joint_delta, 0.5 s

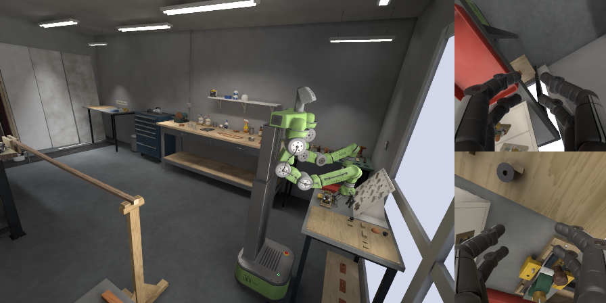R joints -26 -19 69 64 126 149 -59, 429 1 63, -2 10 -99, -89 -45 -3, 68, tips 18 -42 147, 18 42 147, -18 42 147, -18 -42 146. L joints 38 -1 67 50 113 156 -48, 441 476 97, 0 0 -100, 54 84 0, 26, tips 18 21 146, 18 -21 147, -18 -21 147, -18 21 147. Torso joints 756. Base. Camera 278 -1432 766, -44 84 -32, 87 49 8

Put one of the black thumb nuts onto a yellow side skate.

R600630373486546467697499t500500500i500500500m500500500r500500501 L501499501500500501499499t500500500i500500500m500500500r500500500 B500500500
